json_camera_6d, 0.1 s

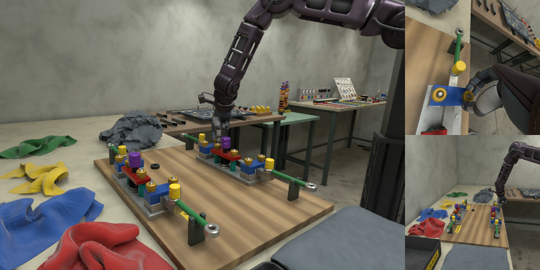R 50 15 875, -1 100 5, -10 -5 99, 19, tips 12 22 104, 21 54 105, 5 52 105, -9 36 47, -18 35 42. Base. Camera 319, 3 -97 -25
{"arm": {"position": [0.050, 0.015, 0.875], "rotation": [-0.995, -0.008, -0.099, -0.098, -0.050, 0.994], "gripper": 0.019, "thumb": [0.012, 0.022, 0.104], "index": [0.021, 0.054, 0.105], "middle": [0.005, 0.052, 0.105], "ring": [-0.009, 0.036, 0.047], "little": [-0.018, 0.035, 0.042]}, "base": [0.000, 0.000, 0.000]}

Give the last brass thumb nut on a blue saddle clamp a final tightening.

{"arm": {"position": [0.050, 0.015, 0.875], "rotation": [-0.995, -0.008, -0.098, -0.098, -0.048, 0.994], "gripper": 0.031, "thumb": [0.013, 0.017, 0.104], "index": [0.021, 0.061, 0.105], "middle": [0.006, 0.061, 0.105], "ring": [-0.009, 0.034, 0.052], "little": [-0.018, 0.033, 0.046]}, "base": [0.000, 0.000, 0.000]}
